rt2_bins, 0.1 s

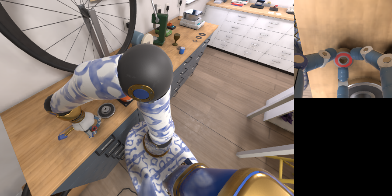R 294 254 26, -1 0 -100, 98 -20 -1, 25, tips 0 -20 146, 18 11 146, -18 11 146. Base. Camera -1 111 554, 47 -32 -83, -57 -82 0

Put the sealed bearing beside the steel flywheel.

0 128 128 126 128 128 128 236 128 128 128 128 128 128 127 129 129 128 128 128
